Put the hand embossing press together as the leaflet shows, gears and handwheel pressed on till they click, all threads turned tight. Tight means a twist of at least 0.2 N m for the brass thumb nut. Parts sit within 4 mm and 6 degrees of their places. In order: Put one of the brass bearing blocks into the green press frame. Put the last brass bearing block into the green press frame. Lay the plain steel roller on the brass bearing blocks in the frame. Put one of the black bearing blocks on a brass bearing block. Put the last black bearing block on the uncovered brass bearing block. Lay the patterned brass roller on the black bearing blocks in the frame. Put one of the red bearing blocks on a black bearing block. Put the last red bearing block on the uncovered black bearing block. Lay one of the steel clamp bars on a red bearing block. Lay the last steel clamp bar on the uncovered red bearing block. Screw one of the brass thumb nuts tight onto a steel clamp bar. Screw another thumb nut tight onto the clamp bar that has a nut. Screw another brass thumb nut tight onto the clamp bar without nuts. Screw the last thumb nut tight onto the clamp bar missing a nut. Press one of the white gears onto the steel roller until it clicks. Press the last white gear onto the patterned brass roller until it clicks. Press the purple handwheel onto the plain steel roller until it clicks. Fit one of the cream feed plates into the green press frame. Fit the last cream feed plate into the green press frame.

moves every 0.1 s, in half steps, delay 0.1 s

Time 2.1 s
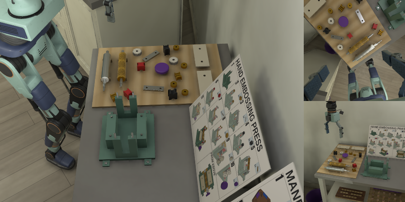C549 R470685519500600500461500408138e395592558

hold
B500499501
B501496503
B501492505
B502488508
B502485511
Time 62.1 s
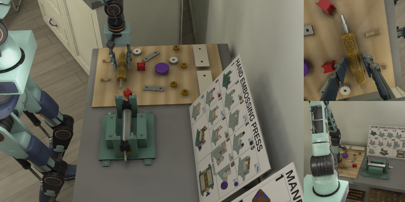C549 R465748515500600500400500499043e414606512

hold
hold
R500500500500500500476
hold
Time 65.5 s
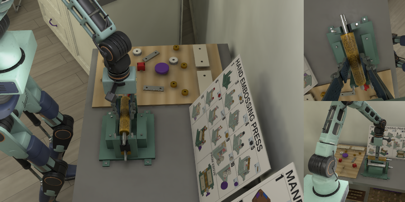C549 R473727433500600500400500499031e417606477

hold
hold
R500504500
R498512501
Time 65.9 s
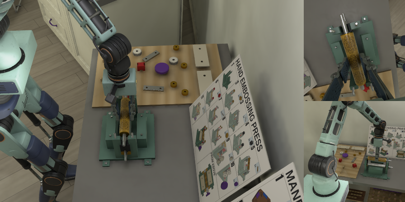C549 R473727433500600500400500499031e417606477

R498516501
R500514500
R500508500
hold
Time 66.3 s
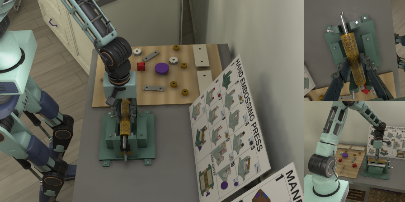C549 R473731433500600500400500499031e419607477

hold
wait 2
R500504500
R500510500
R499510498
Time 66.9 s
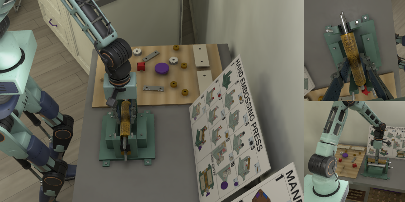C549 R473732433500600500400500499031e419608476

R497508500500500500510
R498504501500500500509
hold
hold
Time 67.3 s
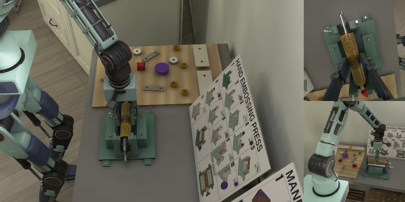C549 R473734433500600500400500499040e420608476

hold
hold
R500474500500498500500
R501446504500494500494
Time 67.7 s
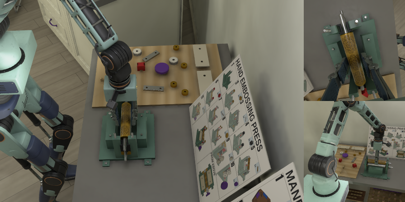C549 R472733433500600500400500499040e419607477

R500426521500484500500
R499424541500476500500
R498444568500474500500
R498470589501472502500
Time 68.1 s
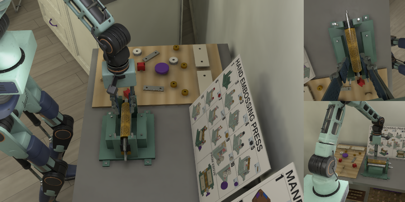C549 R473718439501600499401501486034e409600482

R500490601501472502500
R499504599501472502500
R498526592500472500500
R499548584500472500500
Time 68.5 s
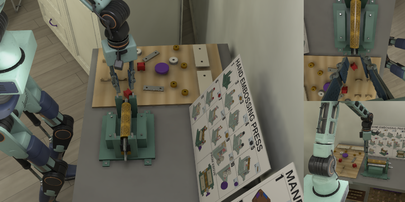C549 R472717460500600500406500465034e405597488

R501566571501474502500
R500574558501474502500
R498570544502478499500
R499560533502482499500
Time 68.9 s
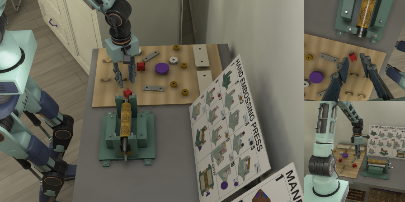C549 R472731475499600499415499447034e412601492

R499548520502486499500
R501538510500488500500
R500520506
hold
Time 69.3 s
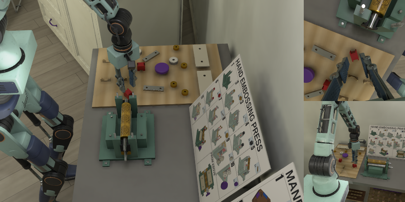C549 R472741479500600500421499438034e417605492

R500500500502500499500
hold
hold
R500508500
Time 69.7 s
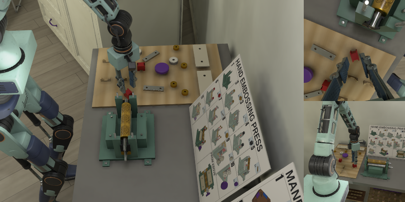C549 R472741479500600500421500438034e417605492

R499516498
R499522498
R500522500
R500518500
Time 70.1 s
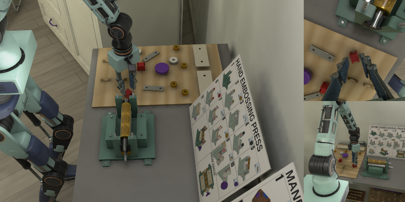C549 R472745479500600500421500438034e419607491

R500514500
R500510500
R500506500
R500502500
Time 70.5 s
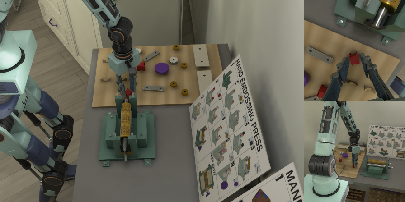C549 R472748479500600500421500438034e421608491

hold
R500500500500500500476
hold
hold
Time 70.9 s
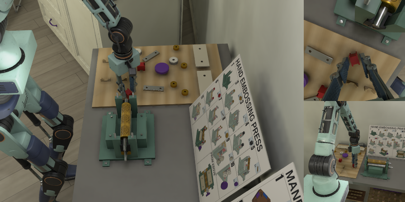C549 R472748479500600500421500438025e421608491

hold
hold
hold
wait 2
R500472500500494500500
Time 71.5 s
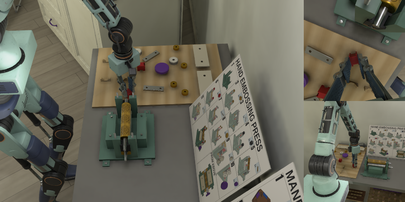C549 R472748479500600500421500438021e421608491

R500442497500488500500
R498418491500482500500
R500408482500474500500
R501408467498470501500
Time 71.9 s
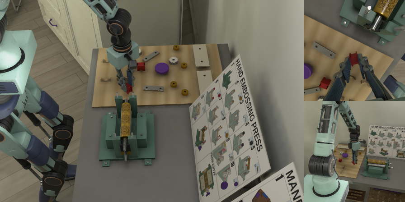C549 R472734478501600500428501430021e410600490

R502412453500470503500
R502424435501470502500
R502438421500470500500
R503456410500470500500
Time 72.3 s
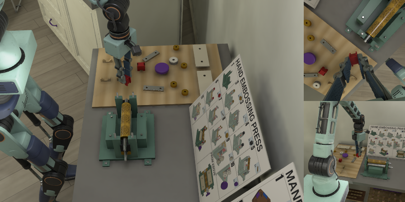C549 R472716466500600500446501416021e402596485

R502470402498470501500
R503484397498470501500
R501492395500470500500
R501496398499470498500
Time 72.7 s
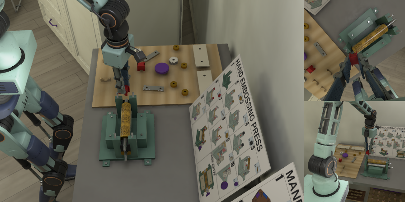C549 R473710445500600500467500406021e404598476

R501496398499470498500
R503500397499470498500
R502506402499472498500
R502518421497476500500
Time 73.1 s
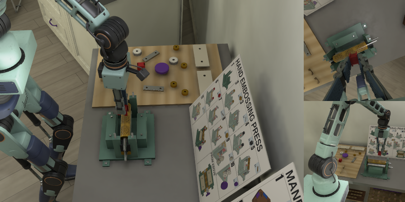C549 R473710422500600500489500401021e408603466

R501530443497480500500
R501538467
R499536490
R501520502
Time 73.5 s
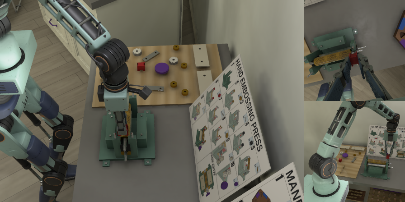C549 R473717411500600500500500400021e411607460

R500506503500500500500
hold
hold
R500504500
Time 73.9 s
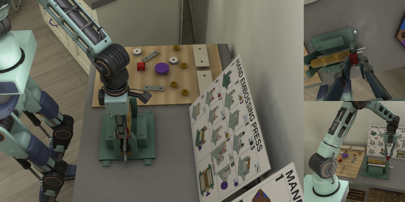C549 R473718411500600500500500400021e412607460

R502508499
R502508499
R500506500
R498508501
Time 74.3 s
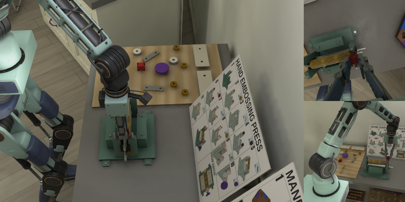C549 R473720411500600500500500400021e412608460

R498512501
R500510500
hold
hold
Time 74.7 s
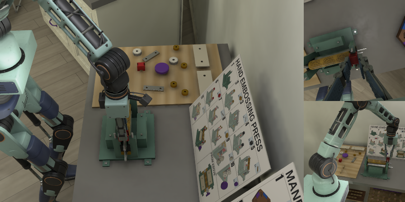C549 R473722411500600500500500400021e413608459

hold
R500508500
R500520500
R500526500
R500522500
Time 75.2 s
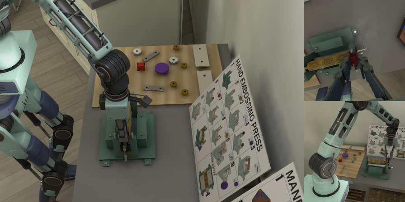C549 R473724411500600500500500400021e414610458

R500514500
R500506500500500500510
R500502500501500502509
hold
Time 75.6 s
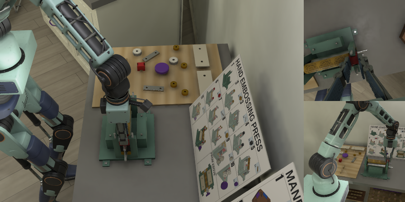C549 R473727411500600500500500400024e415611458

hold
hold
hold
R500472500
R501442504500500500504
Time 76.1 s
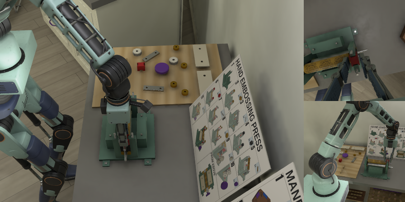C549 R473727411499600500500500400030e414610458

R502430527
R505440554
R510462581
R511488597
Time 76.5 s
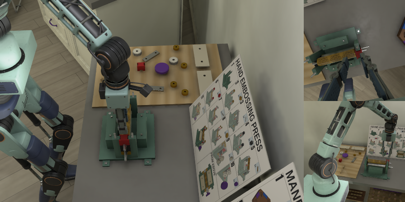C549 R474713419500600500500500400034e409603466

R511502607500500500500
R510506606
R510508603
R510510603
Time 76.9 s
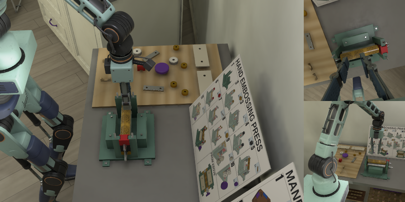C549 R476713443500600500500500400034e407599476

R511514604
R511518607
R510524606
R509528601
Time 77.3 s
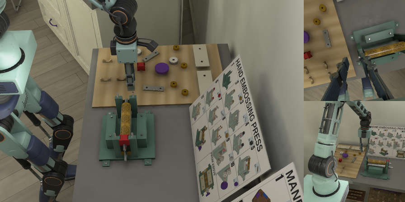C549 R479717465500600500500500400034e407599483

R510534600
R512538599
R511542597
R509542596
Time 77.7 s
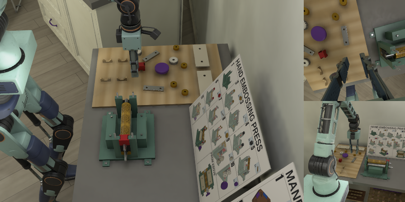C549 R481725487500600500500500400034e412602491

R509540596
R511540591
R509540580
R506540564
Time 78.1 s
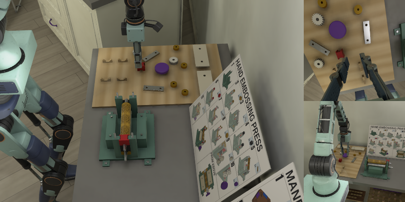C549 R483734508500600500500500400034e419607499

R505536546
R504530526
R501518510
hold
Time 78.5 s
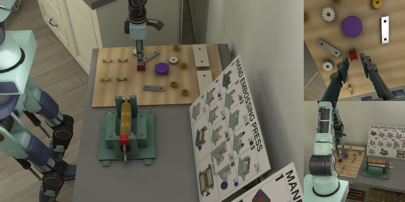C549 R485741517500600500500500400034e422611503

hold
R500500500
hold
R500508500
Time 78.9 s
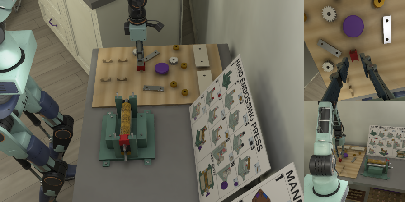C549 R484741517500600500500500400034e422611503

R500516500
R501522502
R501522502
R498518501
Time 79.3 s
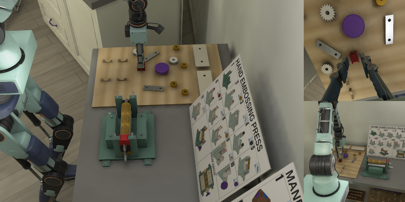C549 R485745517500600500500500400034e425613504

R500514500
R500510500
R500506500
hold
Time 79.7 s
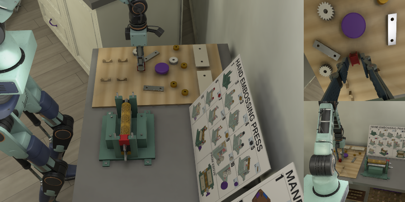C549 R485748517500600500500500400034e426614504

hold
R500500500500500500476
hold
hold
hold
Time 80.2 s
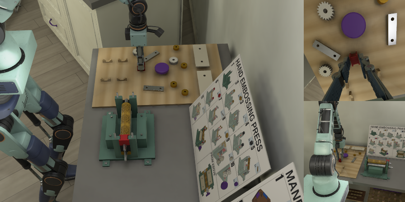C549 R484748517500600500500500400021e426614504

hold
hold
hold
hold
R499474496
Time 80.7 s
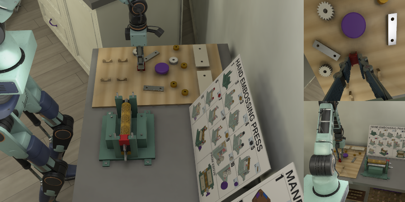C549 R484748517500600500500500400021e426614504

R498446489
R492432464
R489434438
R487442421
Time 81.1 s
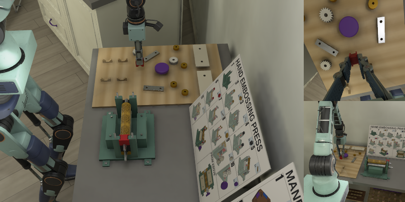C549 R483735510501600500500500400021e418606499

R485450413
R483456411498500501500
R485458410
R483456408
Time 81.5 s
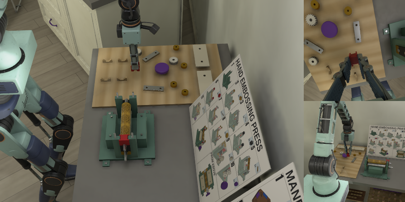C549 R479724490500600500501500400021e410600490

R483456411
R483456408
R485458410
R485462410
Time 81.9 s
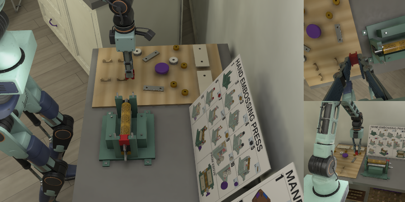C549 R475715470500600500501500400021e403597484

R485468413
R487496434
R490524453
R496538474
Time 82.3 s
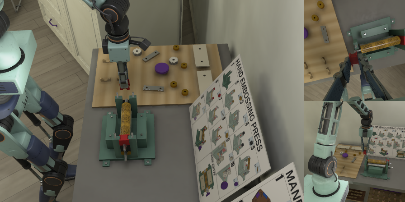C549 R472713455500600500500500400021e402597479

R499536493499500498500
R500522503
hold
hold
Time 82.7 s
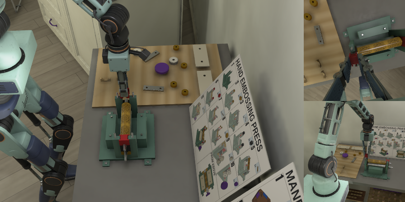C549 R472718454500600500500500400021e405598479

hold
R503504500
R503506500
R501506502
R500506500
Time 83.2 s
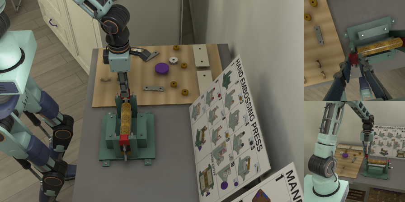C549 R473719454500600500500500400021e405598478

R500510500
R500512500
R500508500
hold
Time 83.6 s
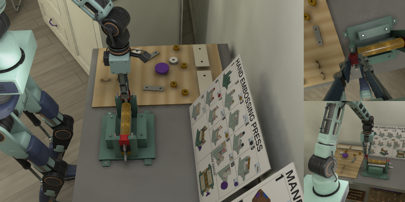C549 R473721454500600500500500400021e406599478

hold
R500510500
R500520500
R500526500
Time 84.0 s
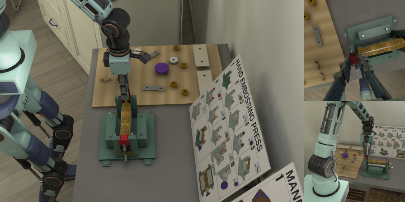C549 R473724454500600500500500400021e407600478

R500522500
R500516500
R500508500500500500510
R500502500500500500509
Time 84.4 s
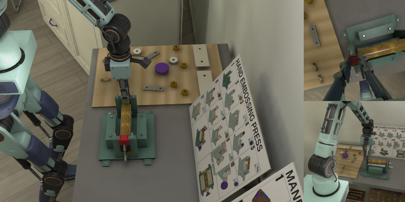C549 R473727454500600500500500400023e409601477

hold
hold
hold
hold
R500470500
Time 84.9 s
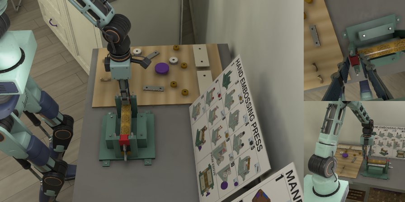C549 R473727454500600500500500400030e409601477

R503440503500500500504
R514432522500502500500
R530448543500504503500
R547488563500506503500
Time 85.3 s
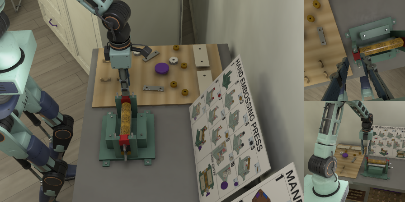C549 R476715459500600500499500400034e405598480

R552532574500506500500
R550562573502506499500
R549572571502508499500
R545574564500508500500
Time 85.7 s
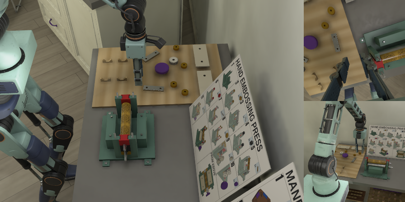C549 R487725474500600500494500400034e416605485

R543576561500506500500
R538572552500506497500
R528564542500506497500
R517550528502504499500
